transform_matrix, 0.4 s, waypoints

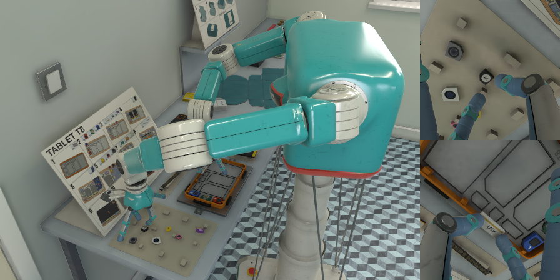R 370 13 62, -1 0 -100, 28 96 0, 23, tips 0 -18 123, 82 0 119, 0 18 123, -80 0 120. L 508 249 39, -1 -1 -100, 91 -41 0, 20, tips 0 17 123, 93 0 112, 0 -16 124, -97 0 108. Base. Camera 195 958 837, 13 -81 -57, -99 -15 -1
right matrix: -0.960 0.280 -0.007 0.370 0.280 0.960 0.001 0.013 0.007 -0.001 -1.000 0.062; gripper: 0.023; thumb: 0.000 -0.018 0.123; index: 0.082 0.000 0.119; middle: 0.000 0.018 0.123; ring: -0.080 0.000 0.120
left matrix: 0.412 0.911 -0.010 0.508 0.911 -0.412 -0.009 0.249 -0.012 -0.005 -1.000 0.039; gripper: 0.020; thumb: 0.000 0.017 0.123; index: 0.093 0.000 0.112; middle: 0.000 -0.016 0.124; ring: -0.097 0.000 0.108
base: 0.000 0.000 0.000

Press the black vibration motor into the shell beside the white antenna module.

right matrix: -0.960 0.280 -0.003 0.382 0.280 0.960 0.005 0.057 0.004 0.004 -1.000 0.046; gripper: 0.008; thumb: 0.000 -0.010 0.119; index: 0.081 0.000 0.119; middle: 0.000 0.007 0.117; ring: -0.076 0.000 0.122
left matrix: 0.417 0.909 -0.008 0.507 0.909 -0.417 -0.008 0.248 -0.010 -0.004 -1.000 0.040; index: 0.096 0.000 0.108; middle: 0.000 -0.017 0.123; ring: -0.096 0.000 0.108
